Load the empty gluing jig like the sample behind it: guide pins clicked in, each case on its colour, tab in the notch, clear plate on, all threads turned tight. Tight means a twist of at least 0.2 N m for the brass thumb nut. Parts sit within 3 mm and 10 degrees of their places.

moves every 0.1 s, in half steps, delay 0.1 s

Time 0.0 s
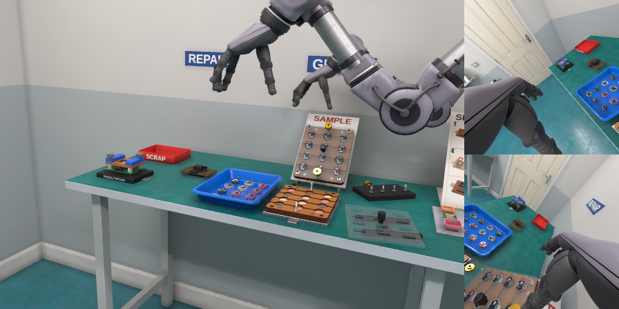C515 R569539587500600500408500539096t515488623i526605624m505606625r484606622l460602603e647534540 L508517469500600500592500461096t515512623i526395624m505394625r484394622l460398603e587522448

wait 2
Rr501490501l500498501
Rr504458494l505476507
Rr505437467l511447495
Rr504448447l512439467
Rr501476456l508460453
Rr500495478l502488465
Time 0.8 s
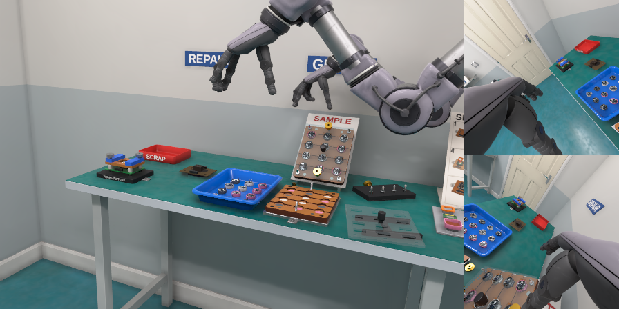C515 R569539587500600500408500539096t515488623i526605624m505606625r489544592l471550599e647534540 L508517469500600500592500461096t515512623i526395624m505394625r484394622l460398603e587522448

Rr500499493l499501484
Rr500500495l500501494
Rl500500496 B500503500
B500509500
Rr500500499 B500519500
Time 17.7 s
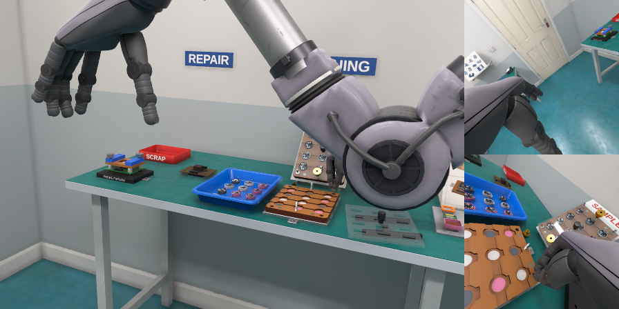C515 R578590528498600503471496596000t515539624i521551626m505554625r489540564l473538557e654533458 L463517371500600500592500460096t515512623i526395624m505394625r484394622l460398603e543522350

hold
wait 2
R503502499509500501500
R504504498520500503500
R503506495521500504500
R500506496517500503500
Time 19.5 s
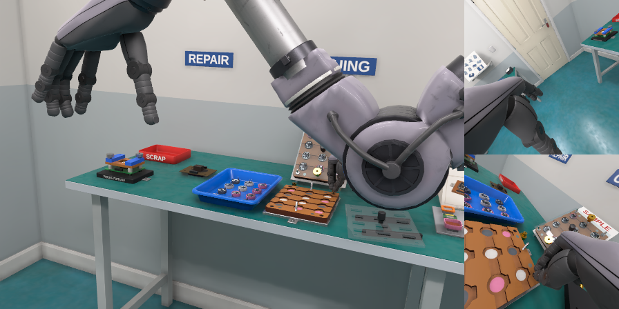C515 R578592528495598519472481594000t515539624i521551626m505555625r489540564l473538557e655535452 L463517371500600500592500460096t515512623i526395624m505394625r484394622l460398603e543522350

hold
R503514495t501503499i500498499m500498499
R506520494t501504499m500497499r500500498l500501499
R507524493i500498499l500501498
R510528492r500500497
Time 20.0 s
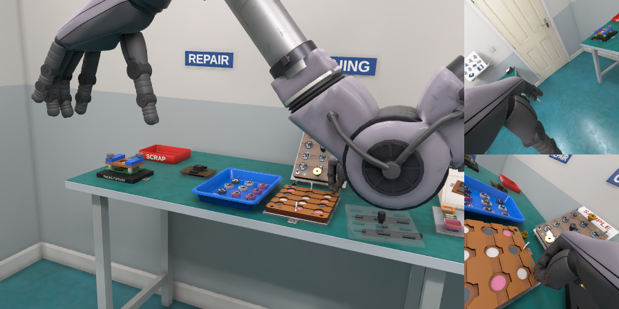C515 R578593528495598519472481594000t515540624i521551625m505555625r489540563l473538557e655535451 L463517371500600500592500460096t515512623i526395624m505394625r484394622l460398603e543522350

Rr500501498l500500498
hold
R509524494
hold
hold
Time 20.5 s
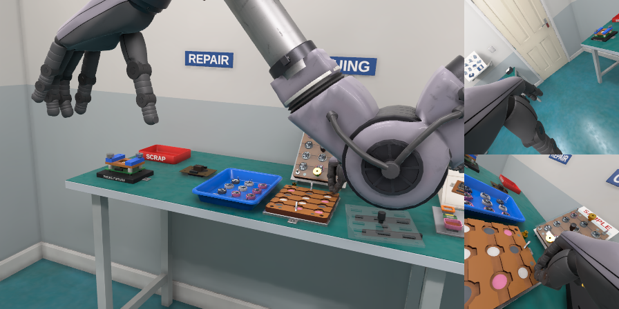C515 R578593528495598519471480594000t515540624i521551625m505556625r488541560l473538554e655535451 L463517371500600500592500460096t515512623i526395624m505394625r484394622l460398603e543522350

R511530493
R513534491
R513532491
hold
hold
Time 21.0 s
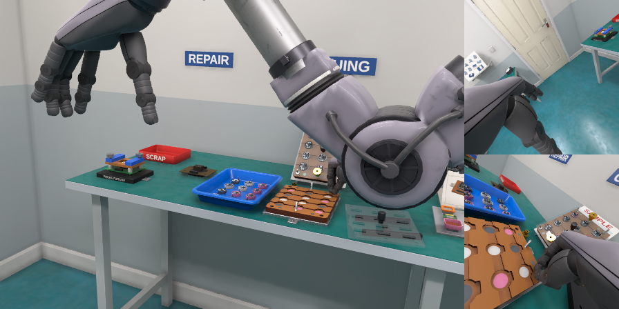C515 R578594528494598520471480594000t515541623i521552625m505557626r488541560l473538554e655535450 L463516371500600500592500460096t515512623i526395624m505394625r484394622l460398603e543522350

R510520495
R508510498
R504502500
R502496504i500497499m500497499
R501490503t500501500i500499500m500499500
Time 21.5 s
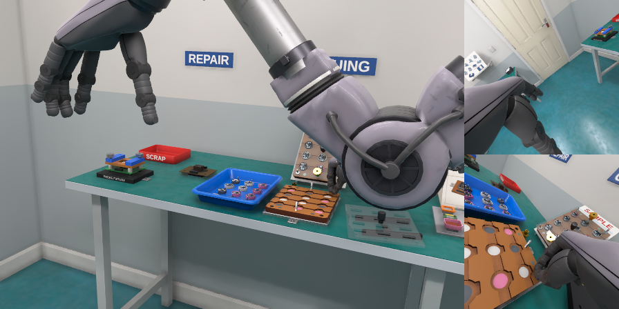C515 R578594528495598518472481594000t515541623i521552626m505556626r488541560l473538554e655535451 L463517371500600500592500460096t515512623i526395624m505394625r484394622l460398603e543523350

R500486504t500500499i500501500m500501500
R501476503m500502500
R501468503t500499500i500502500
R506462501498500499500i500502500m500502500
R514462504t500495501i501507500m500504500r500499502l500500502
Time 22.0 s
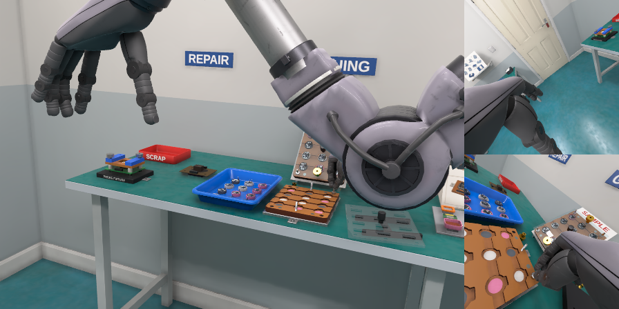C515 R579589528495598518472481594000t515540623i521553626m505557626r488541560l473538554e656535453 L464516371500600500592500460096t515512623i526395624m505394625r484394622l460398603e543522350

R542470512497500498500t500494501i501508500r500499504l500499503
R572482521496500500500r500499505l500499504
R594492528496500500500t500497500
R600498529496500500500t500498500l500500502
R601500528494500499500r500500501
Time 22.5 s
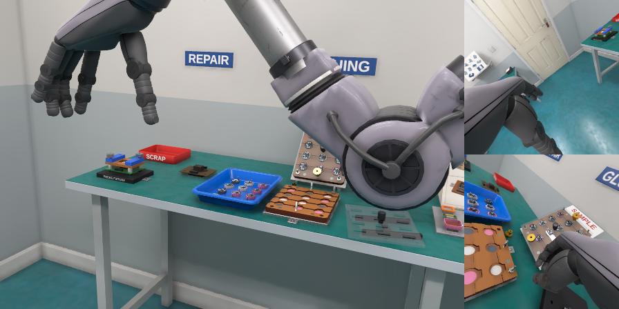C515 R595582533496599515472485595013t515534624i522561626m505561626r489540565l473537558e677520466 L464517371500600500592500460096t515512623i526395624m505394625r484394622l460398603e543522350

R599500526494500499500
R590504526496500500500
R575508523496500500500
R553516514
R528520508
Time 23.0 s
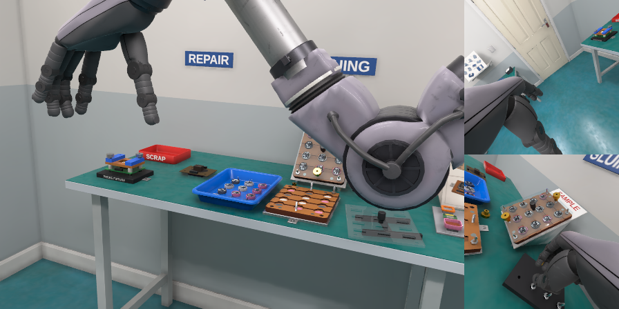C515 R617583539497599510471489595014t515533624i522562626m505561626r489540566l473538559e690497479 L464517371500600500592500460096t515512623i526395624m505394625r484394622l460398603e543522350

R512518500
hold
hold
hold
hold
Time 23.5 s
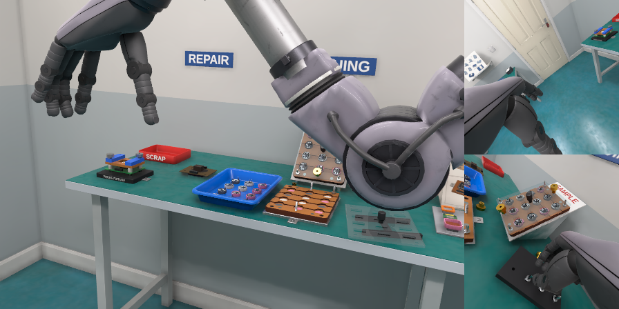C515 R620586540497599510471489595014t515533624i522562626m505561626r489540566l473538559e690498478 L464517371500600500592500460096t515512623i526395624m505394625r484394622l460398603e543522350

hold
hold
R498512499
R497526498
R498530496
R499528497t500501500i500498500m500497499
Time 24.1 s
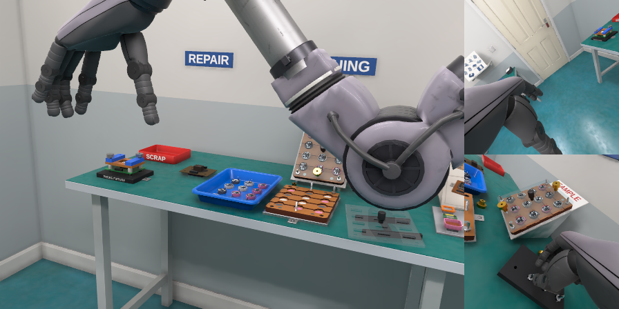C515 R619590539497599510471489595014t515533624i522562626m505561626r489540566l473538559e689504474 L463517370500600500592500460096t515512623i526395624m505394625r484394622l460398603e543522350

R500524500t500505500i499494500m500494500
R498520499
Rt500505500i499494500m500495500
R502504501t500504500i499494499m500494499
Rt500504500
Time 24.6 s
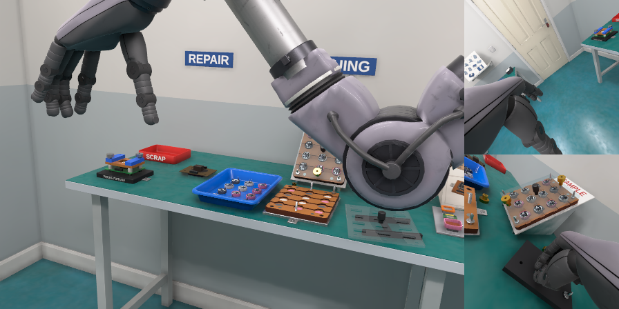C515 R619594539497599510471489595001t515538624i521554626m505554625r489540566l473538559e687509470 L463517371500600500592500460096t515512623i526395624m505394625r484394622l460398603e543522350

Rt500504500i500496500
Rt500502499i500499500m500500499
R500498500i500499499r500500499l500500499
R500490500i500499499r500500498
R500476500500498500500i500501499
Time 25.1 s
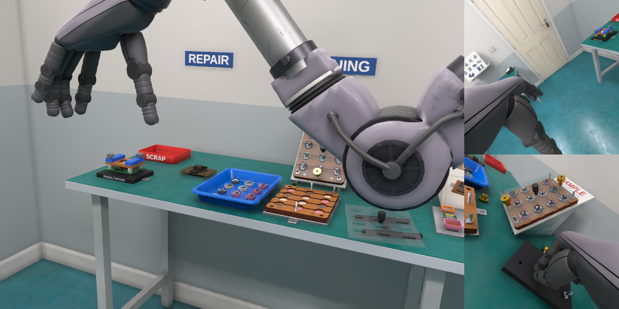C515 R619594539497599510471489595000t515538624i521550626m505553625r489540565l473538559e687509470 L463517371500600500592500460096t515512623i526395624m505394625r484394622l460398603e543522350

R498458499500492500500
R491446492500486500500
R465450469502478501500
R441466444501474503500
R425486427501474503500
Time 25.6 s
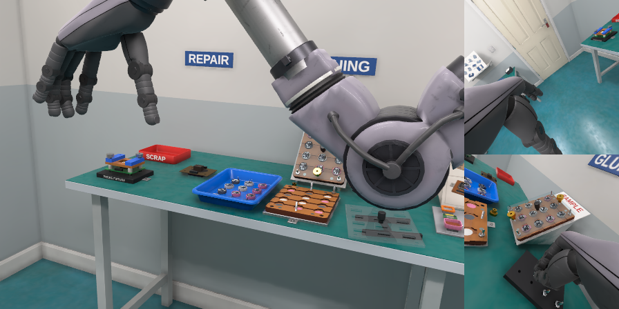C515 R615583535495599511460488591000t515538624i521549625m505553625r489540564l473538558e691496479 L464517371500600500592500460096t515512623i526395624m505394625r484394622l460398603e543522350

R422496425502474501500
R421500427502474501500i500504500m500499500r500500499l500500499
R419500426502474501500
R419500426502476501500
R420500424502476501500
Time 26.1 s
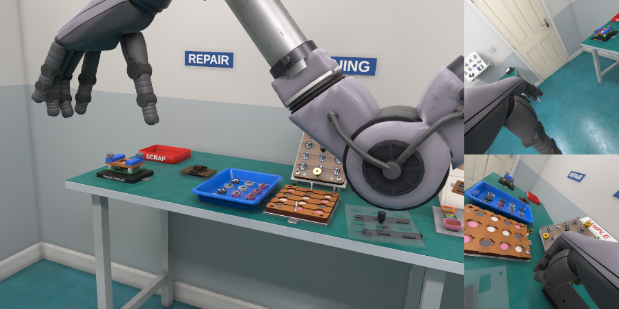C515 R592582514491599511439486578000t515538624i521549625m505553625r489540563l473538557e685518459 L464517371500600500592500460096t515512623i526395624m505394625r484394622l460398603e543522350

R422500425499474502500
R421500427499474502500
R421498427502474501500
R422500428502476501500
R432506436502476501500
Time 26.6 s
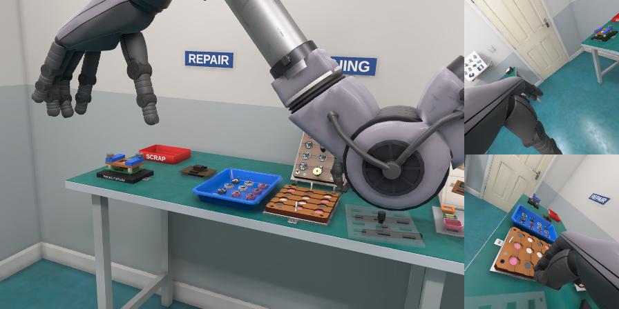C515 R573582496488599510425485564000t515538624i521549625m505553625r489540563l473537557e671532441 L463517371500600500592500460096t515512623i526395624m505394625r484394622l460398603e543522350

R441512447502478501500
R461518464500486500500
R478526479
R492530490
R498526496
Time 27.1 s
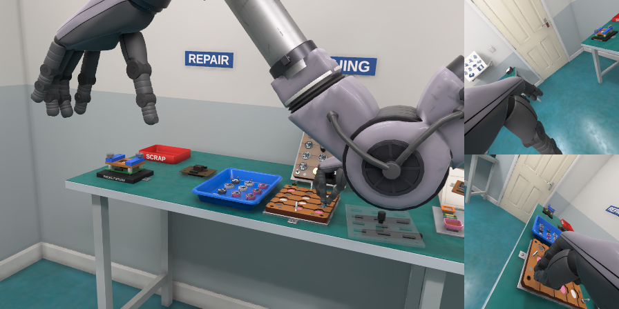C515 R562586486487599509417485554000t515538624i521549625m505553625r489540563l473537557e658538428 L463517371500600500592500460096t515512623i526395624m505394625r484394622l460398603e543522350

R500516500
hold
hold
R500500500
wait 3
R497504501495500497500
R493506503490500494500
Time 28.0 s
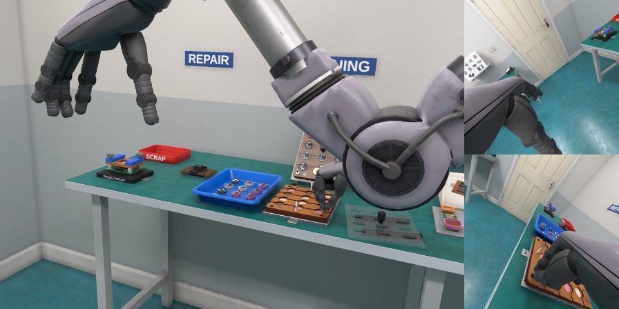C515 R561589486487599508417485554000t515538624i521549625m505553625r489540563l473537557e657539427 L463517371500600500592500460096t515512623i526395624m505394625r484394622l460398603e543522350

R495504504490500494500
hold
hold
hold
R499502502
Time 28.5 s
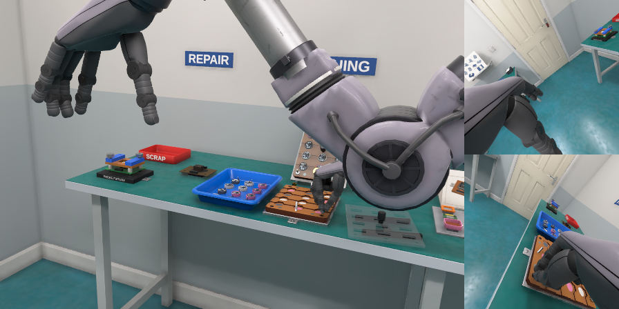C515 R561590486491600503417491555000t515538624i521549625m505553625r489540563l473537557e655539430 L464517371500600500592500460096t515512623i526395624m505394625r484394622l460398603e543522350

R497506505
R498508503
R501508498
R505510496
R505512496
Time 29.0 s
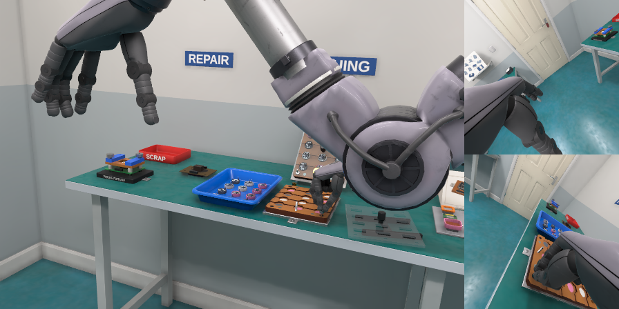C515 R560591486490599503417490555000t515538624i521549625m505553625r489540563l473537557e654539430 L463517371500600500592500460096t515512623i526395624m505394625r484394622l460398603e543522350

hold
hold
hold
hold
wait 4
R503512495t501504499i500504500m500498500l500501499
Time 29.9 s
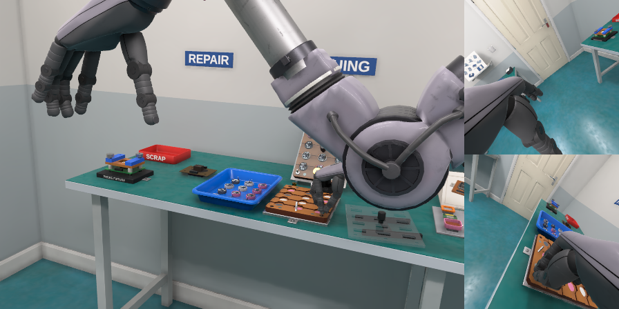C515 R561592486490599503417490555000t515538624i521549625m505553624r489540563l473537557e655539430 L463517371500600500592500460096t515512623i526395624m505394625r484394622l460398603e543522350

R504516493t501505499i500503500r500501498l500501498
Ri500503500
Ri500503500m500498500r500501498l500500498
Ri500504500
hold
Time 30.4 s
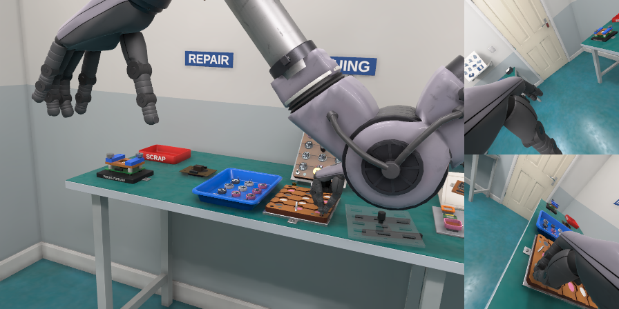C515 R561592486490599504417489555000t515539624i520548625m505552624r488541561l473538555e655539429 L463517371500600500592500460096t515512623i526395624m505394625r484394622l460398603e543522350

R505516492498500499500
R506520490
R509524489
hold
Ri500502500m500500501r500500499
hold
